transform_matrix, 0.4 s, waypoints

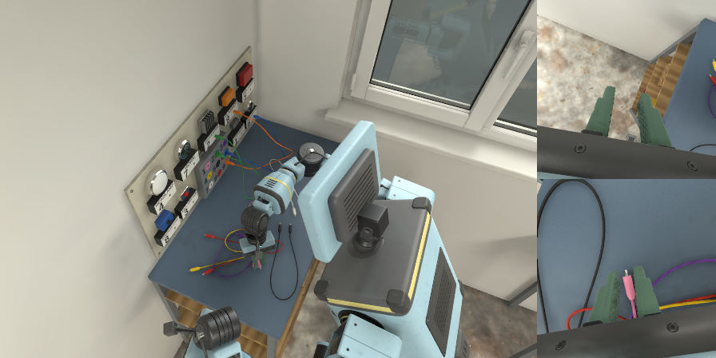R 445 42 52, -17 19 -97, 72 70 1, 18. L 450 416 293, 41 9 -91, 18 -98 -1, 28. Base. Camera 177 586 1279, 25 -57 -78, -91 -42 1
right matrix: -0.675 0.718 -0.170 0.445 0.692 0.696 0.192 0.042 0.256 0.012 -0.967 0.052; gripper: 0.018
left matrix: 0.894 0.177 0.412 0.450 0.156 -0.984 0.085 0.416 0.421 -0.012 -0.907 0.293; gripper: 0.028
base: 0.000 0.000 0.000

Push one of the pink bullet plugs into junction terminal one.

right matrix: -0.684 0.709 -0.173 0.444 0.683 0.705 0.189 0.037 0.256 0.011 -0.967 0.016
left matrix: 0.894 0.177 0.412 0.450 0.156 -0.984 0.085 0.415 0.421 -0.012 -0.907 0.293
